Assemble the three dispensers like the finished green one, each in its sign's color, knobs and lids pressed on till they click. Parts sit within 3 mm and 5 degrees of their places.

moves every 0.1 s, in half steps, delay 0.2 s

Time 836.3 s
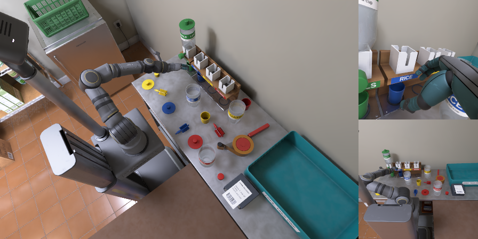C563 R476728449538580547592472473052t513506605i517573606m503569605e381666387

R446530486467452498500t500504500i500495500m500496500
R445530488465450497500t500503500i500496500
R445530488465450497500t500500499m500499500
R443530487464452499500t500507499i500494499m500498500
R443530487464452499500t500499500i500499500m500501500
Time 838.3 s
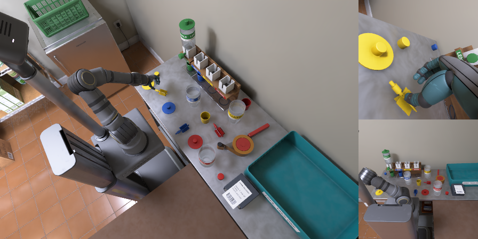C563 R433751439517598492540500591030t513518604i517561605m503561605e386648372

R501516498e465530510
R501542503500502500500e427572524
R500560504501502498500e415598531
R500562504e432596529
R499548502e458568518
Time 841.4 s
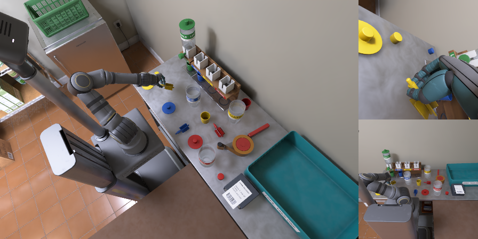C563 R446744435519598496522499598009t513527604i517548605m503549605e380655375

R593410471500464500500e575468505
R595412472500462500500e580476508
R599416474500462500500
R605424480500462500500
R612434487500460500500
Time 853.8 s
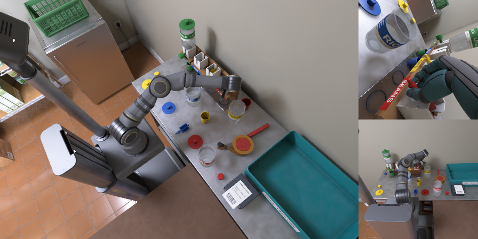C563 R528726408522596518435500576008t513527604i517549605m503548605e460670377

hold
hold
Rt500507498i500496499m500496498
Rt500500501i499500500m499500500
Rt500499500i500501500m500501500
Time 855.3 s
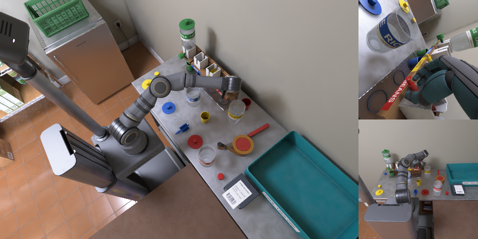C563 R528727408522596518435500576023t513521604i517557605m503558605e461670377

R439480457499502502500
R416510440498504504500
R405526432
R404534429497504505500
R405540432
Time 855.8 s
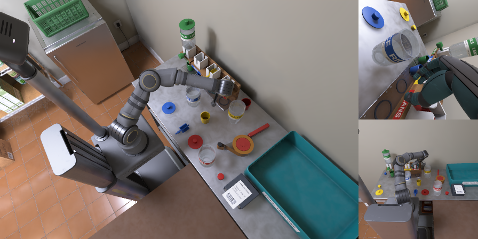C563 R517723400522596517437500577030t513518604i517560605m503561605e452662380

R407546433496502507500
R409550434495502504500e461476501
R410554435495504504500e470484501
R412556436495504504500e477488501
R414558437497504505500e488492498
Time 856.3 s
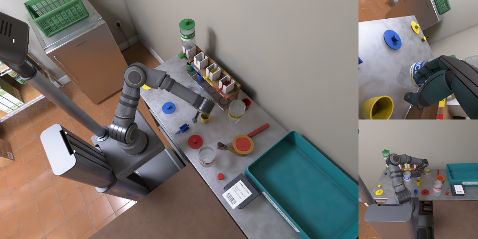C563 R495733384519597515439500579030t513518604i517560605m503561605e440652379

R414558437497502505500e494496499
R414558437497502505500e503502499
R416560438495504504500e511506501
R432548449495504504500
R462526470
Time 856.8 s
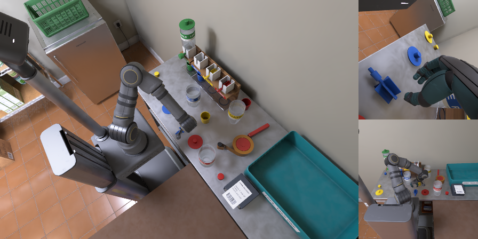C563 R475747369517598513441499581030t513518604i517560605m503561605e436650379

R488508489
hold
hold
R500528500
R498554499499498502500
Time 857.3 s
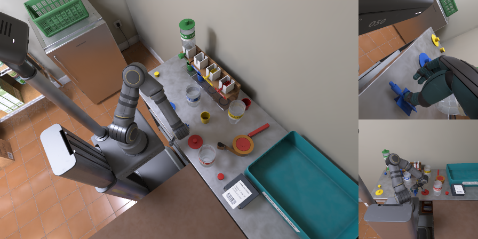C563 R468751364516598511442500582030t513518604i517560605m503561605e438651379

R499568497
R497558496
R496536498
R498516499
hold
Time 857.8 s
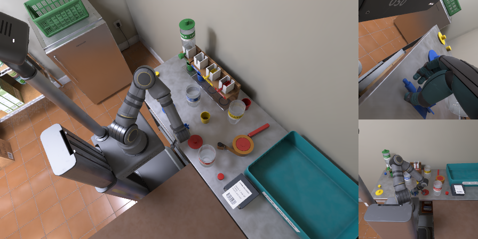C563 R467763364515598511441500581030t513518604i517560605m503561605e446658381

Rt500504500i500498500m500497500
Rt500506500i500496500m500495500
hold
Rt500505500i500496500m500495500
Rt499504500i500496500m500495500
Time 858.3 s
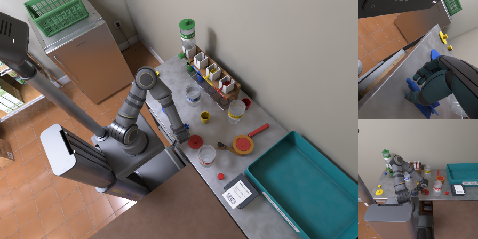C563 R467764363515598511442500581023t513522605i517558605m503558605e448660381

Rt499504500m500495500
Rt500504500i500496500m500495500
Rt500504500i500496500m500495500
Rt500499500m501500500
Rt500502499i500501500m500499499
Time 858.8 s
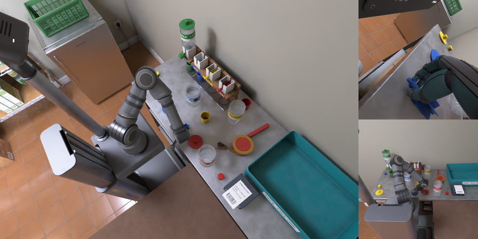C563 R467764363515598511442500581012t513527605i517553605m503551606e447660381

Rt501508498i500498499m500497499
Rt501514496i500494498m500495498
R502494501t501516495i500491497m501494498
R502466508t501514495e472478501
R504434518m500493497e442452493
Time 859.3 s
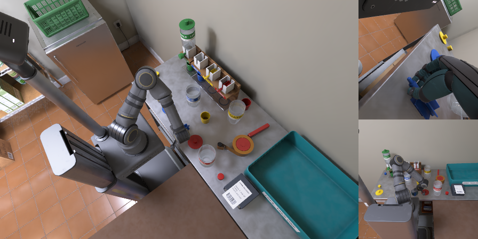C563 R467764363515598511442500581009t513529604i518552605m503551606e447660381

R504410539e415434485
R506400556i499491497e399432476
R507396566e396438470
R510396569e401452468
R509396571e410466473
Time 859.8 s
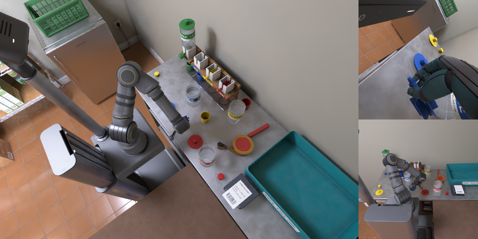C563 R468747371515598511441500581008t513530604i518551605m503550605e433649379

R509396571e420480483
R510396574503500499500e431492492
R513398576
R518406583
R523416590
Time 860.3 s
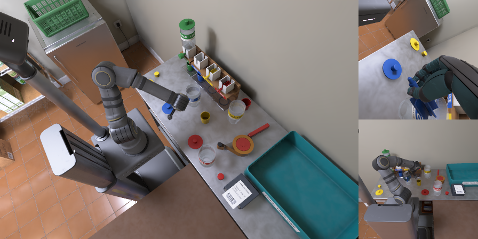C563 R470723388515598511442500581008t513530604i517551605m503550605e413642374

R532432600
R538448605
R545470609
R550486612
R554500614
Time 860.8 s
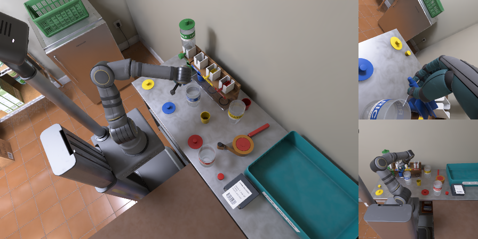C563 R476707410515598511441500581008t513530604i517551605m503550605e410643376

R555508615
R556512613
R558512614
R558512614
R553512607
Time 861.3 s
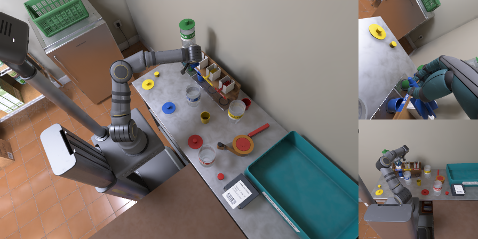C563 R488707436515598510441500581008t513530604i517551605m503550605e423653386

R537510570
R519506531
hold
hold
hold
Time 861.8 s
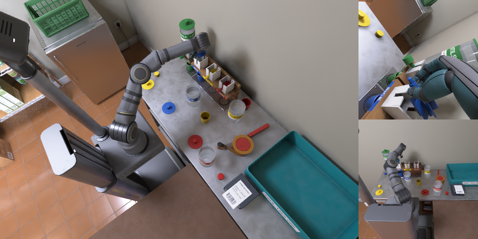C563 R496709453515598511441500581008t513530604i517551605m503550605e438665391

R501500498
R501502498501498498500
R502514496503488495500
R503526495507478492500t500514495
R503536495506480494500
R502540496
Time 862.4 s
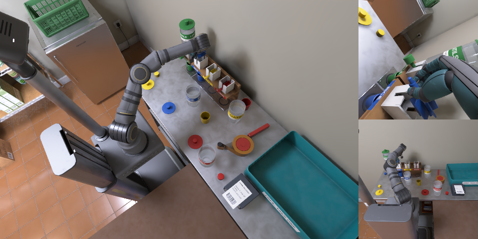C563 R496710453517598513438500578008t513530604i517551605m503550605e438665392

R501540498e496518511
R501538498
R501540498
R501542498
R501540498
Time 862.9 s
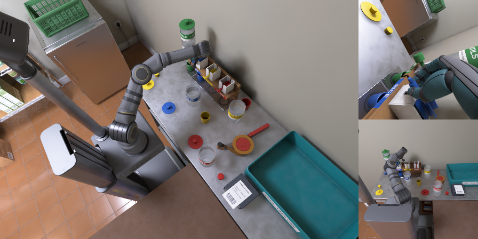C563 R496719453517597516433500574008t513530604i517551605m503550605e438669393

R501534498
R499520497
hold
R501500498
hold
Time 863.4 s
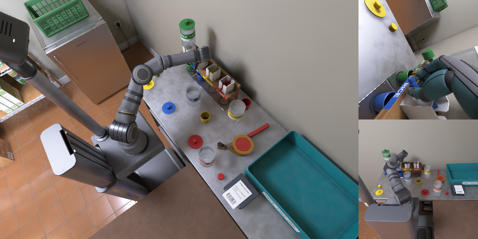C563 R496727453517597516433500574008t513530604i517551605m503550605e438671395

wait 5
R501498498t500507498i500496499m501497499
Rt500501500i500499500m500499500
Rt500499500i500501500m500501500
Rt500499500i500502500m500502500
Rt500498500i500502500m500502500
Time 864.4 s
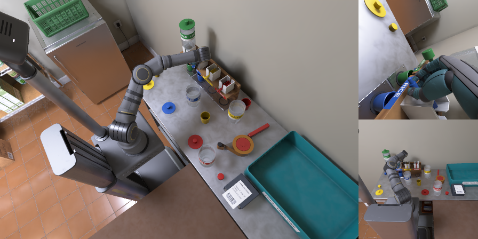C563 R496727453517597516433500574010t513528605i518552605m503551606e438671395

Rt500498500i500503500m500503500
Rt500494500i500505500m500505500
Rm500505499
Ri500502500
hold
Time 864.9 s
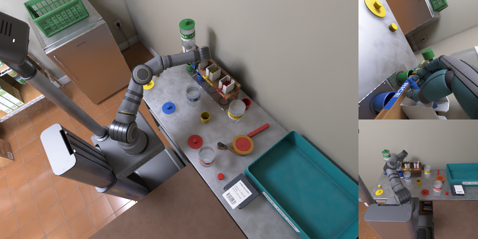C563 R496727453518597516433500574019t513524605i518557605m503556606e438671395

R498484492501500498500t500496500i500503500m500504500
R493458484502500496500t500490500i500509500m500509500
R489450462511500488500t500485500i500514500m500514500
R486464431524500472500t500482500i500517500m500517500
R483484402535500462500t500481500i500518500m501518500
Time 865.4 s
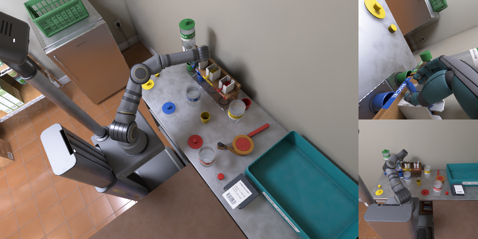C563 R496723451519597517433500574035t513516605i518563605m503564605e436669394

R482498387540500456500t500482499i500515500m501518500e420420454
R484504384541500454500t500483495i500517496m500518497e439432448
R484508384539502453500t500488496i500512496e459442446
R483508386539502453500e481452448
R485508387539502453500t500497499e504466459
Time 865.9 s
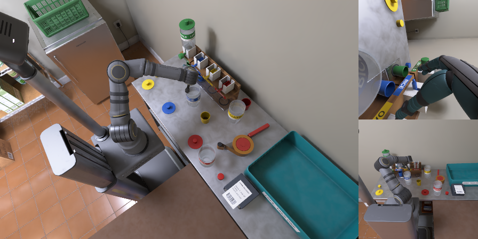C563 R493719430547577543433499574080t512488602i518590604m503591604e420652386

R490506406534502459500t500499499i500503498e518482476
R495502443521502475500i500503498
hold
Ri500503498
hold
